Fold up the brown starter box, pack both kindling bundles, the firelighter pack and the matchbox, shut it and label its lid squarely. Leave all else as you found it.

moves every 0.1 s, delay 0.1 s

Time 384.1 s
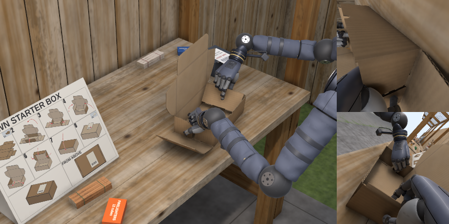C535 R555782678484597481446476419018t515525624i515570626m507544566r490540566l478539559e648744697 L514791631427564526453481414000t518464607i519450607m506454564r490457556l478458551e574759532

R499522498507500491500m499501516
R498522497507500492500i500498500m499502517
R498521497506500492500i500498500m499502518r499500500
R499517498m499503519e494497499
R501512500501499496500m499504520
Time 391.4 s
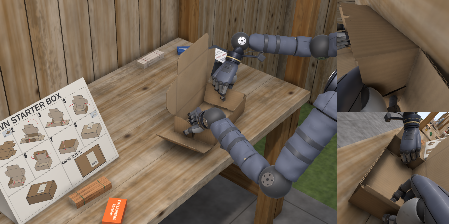C535 R554784677495600498445496416011t515527625i516559623m506546559r490543556l478542551e644740698 L514791631428564526452481414000t518464607i519450608m506454564r490457556l478458551e574760532

R503523504498501497500t505540483i505476488
R503523504499501496500i503481490m500500504r500500499l500500499
R503523503499500497500
R503523503498500497500
R503523503498501497500
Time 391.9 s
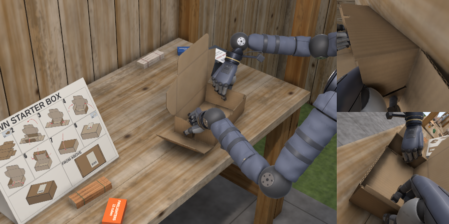C535 R554785677497600502445500416006t515528625i518552622m507546559r490543556l478541551e643739698 L514791631428564526452481414000t518464607i519450608m506454563r490457556l478458551e574760532

hold
Rr500501500l501501500
R503522503496500498500
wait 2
R503524503498500497500
R503526502500500496500
R502527502500500496500
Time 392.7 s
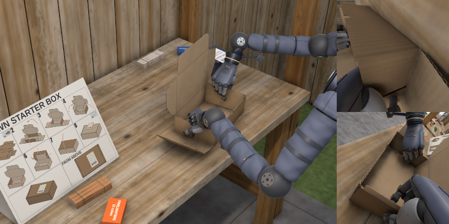C535 R554785678499600504445503417006t515529625i518552622m507545559r490543556l478542551e643739697 L514791631428564526452481414000t518464607i519450608m506454564r490457556l478458551e574760532

R502528502500501495500
R502529502500501495500
R502529501500500495500
R502528501501500495500
R502527501500500496500
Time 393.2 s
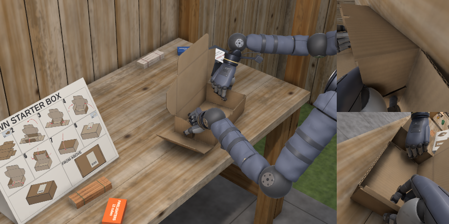C535 R554786678503599512445511417003t515529625i519549620m507545557r490543556l478542551e640737697 L514791631427564526452481414000t518464607i519450608m506454564r490457556l478458551e574760532

R503526501498500497500i502488493
hold
hold
R503522502495500498500t502520494i501494497m500500503
R503520503493500500500t501500500i501500500m500500501
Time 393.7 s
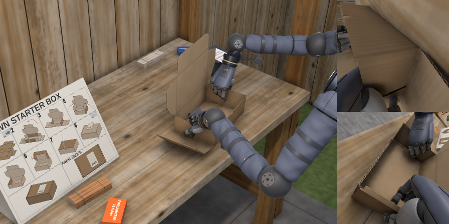C535 R554786678505599515445515418001t515530624i518547619m507544556r490543556l478542551e639737696 L514791631427564526453481414000t518464607i519450608m506454564r490457556l478458551e574760532

R504517503492501501500t500499500i500502500
R505513505491501502500t500499500i500504501
R505510506491500502500m500500502
R506509508492501503500t501502499i500502501m500500503r500499501 L499508500
R506508508492501503500i499504502m500499504r500499502l500499501
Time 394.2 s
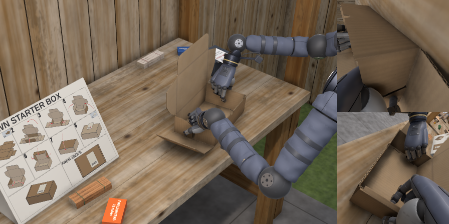C535 R554786677501600504446504416011t514523625i518552620m507544555r490544556l478542551e641739697 L514791631428564526452482414000t518464607i519450607m506454563r490457556l478458551e574760531

R506507509492501503500m500499504r500499502
R505506509492501503500t501505499m500498505r500499502
R505505508494501502500t501505499m500499505r500499502l500500501
R504505507496501501500t501507499i498508502m500498513r500497509l501498508
R503505506t500509499i499501501m500498514r500498507l501498507 L498508499
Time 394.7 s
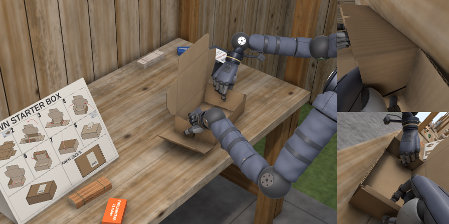C535 R554784677495600495445493416014t515524624i517559623m506545560r490542559l478541552e645741698 L515791631428564526452481414000t518464607i520450607m506454563r490457556l478458551e574760532

R502506505t500511498i500494499m500499510r500499502l501499503
Rt500510498i502487496m500500503r500500497l501500498
Rt500506499i501492498m500501500r500500497
Ri501496499r500500497l501500498
Rt500504499i500499500r500500497l500500498
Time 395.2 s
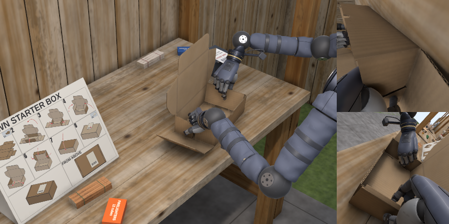C535 R555783678494600494445491417009t515528624i516559624m507546564r490540562l479539556e646741698 L515791631428564526452481414000t518464607i520450607m506454563r490457556l478458551e574760532

Rm500498503r500501498l500501498
R501512503496500501500t500513497i502488496l500501499e504503500
R502515504492500503500t502525492i504477490
R502519505490500504500t504536485i505473486m500499502r500501499l500501499
R502523505490500504500m500498501r500501498l500501498
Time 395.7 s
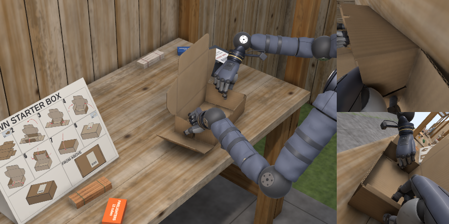C535 R555783678490599487446484417006t515528624i518551622m507547564r490541559l479540554e647741698 L515791631428564526452481414000t518464607i519450607m506454563r490457556l478458551e574759532

R502528505491501503500t505537484i503483490m500498500
R503533505491501502500t504537484r500501498l500501498
R503536504493501500500
R502538504t503537485i503485491m500498500
R502539504497500496500t503535486i503486492r499501499
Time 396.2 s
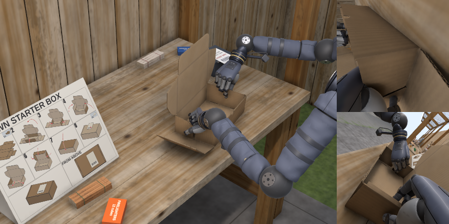C535 R555783678482596479448472419006t516528624i518547620m506549565r490542557l478542551e649744697 L515791631427564526452481414000t518464607i519450608m506454564r490457556l478458551e574759532

R495504504499500499500 L495504503499500499500
L495504504
Ri504483490
L500504499
hold
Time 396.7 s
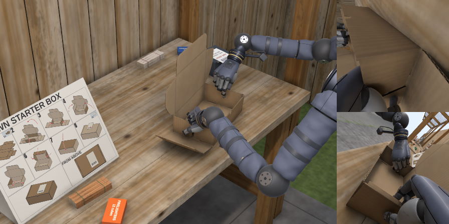C535 R553783679483596480448474419003t515531624i517550622m506548564r490543556l478542551e648744698 L514791632428565526452481414000t518464607i519450607m506454563r490457556l478458551e573759532

Rt504529489i503484491m500498500
Rt504527490i503485492
R500505498499500500500t504526491i503487493
Rt504525491
R501507499499499499500t503524491i502489494
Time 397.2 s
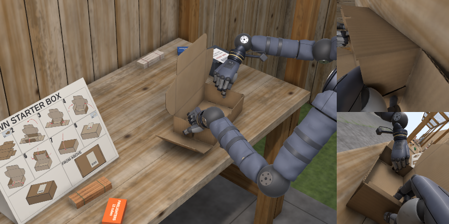C535 R553783679482596480447473419004t515531624i517550622m506548564r490543556l478542551e648744697 L514791632428565526452481414000t518464607i519451607m506454563r490457556l478458551e573759532

R503512501498498496500t503523492
R504517501498498495500
R504523501t503524492i502490495
R504528501t503524491m500497500
R504531502i502489495
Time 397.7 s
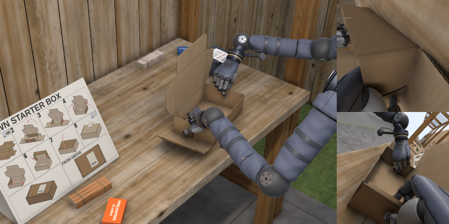C535 R553783679485597479449474418004t514530624i517550622m506548563r490543556l478542551e646742697 L514791631428564526452481414000t518464607i519450608m506454563r490457556l478458551e573759532

R504533502t503525491
R504533502498500496500t504527490i503488493
Ri503487493 Li503514490
hold
Rt504529488i499486492
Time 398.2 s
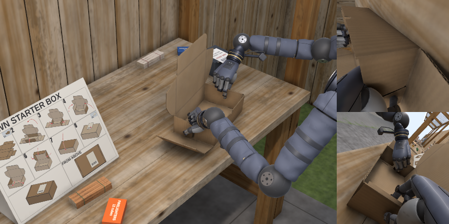C535 R553783679484597480449474418004t514530624i519549622m506548563r490543556l478542551e646742697 L514791631428564526452481414000t518464607i519450608m506454564r490457556l478458551e573759532

Rt504530488
hold
Rt502517495i501492496m500499500
Rt500502500i499499500m500500501
Rt500499500i499501500
Rt500499500i500502500m500500501
hold
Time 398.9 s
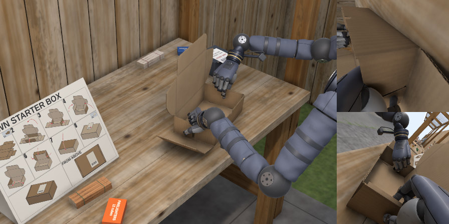C535 R553783679484597479449474418008t514526624i517550622m506548562r490543556l478542551e646743696 L514791631428564526452481414000t518464607i519450608m506454563r490457556l478458551e573759532

hold
R506532504t501504500i500502501m500500502r500500501l500500501
R506533504m500500503 L498504503
R506534504t501505499
R507536504t501506499m500499504
hold
R506537504t501507498
Rt501508498m499499505
Rm499500507
Rt501509498
Rt501510498m500501508
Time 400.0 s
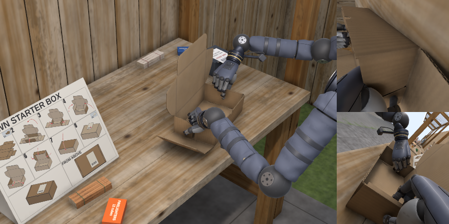C535 R553784678483596479449473418010t514525624i517552622m506546561r490543557l478542552e645743696 L514791631428564526453481414000t518464607i519450608m506454564r490457556l478458551e573759532

Rm500500507
R506535504t501508498i499502500m500500507
R506530503499500494500m500501508
R506525503500500493500
R505519502501500494500m500501508
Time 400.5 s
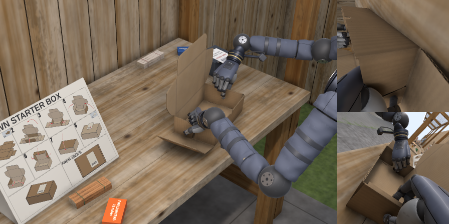C535 R553783679484597480449474418009t514527624i517554622m506547562r490543557l478542552e646743696 L514791631428564526452481414000t518464607i519451608m506454563r490457556l478458551e573759532

R504514501502500494500t501504499
R503508500503500494500 L497504501
R502504499503500495500t500500499m499499506
R501501498502500496500t499496501 Lt503479485
R500500499t499495501
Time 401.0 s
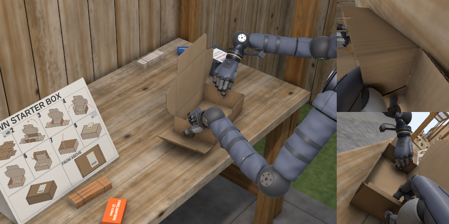C535 R554783680491598485447482417005t515532622i516556623m506548566r490543557l478542552e646741698 L514791632428565526452481414000t518465607i520451607m506454563r490457556l478458551e573760532

R500501499t499495502m500500504
Ri501497499m500500501
Rm500500499
Ri501496498
Rm500500498
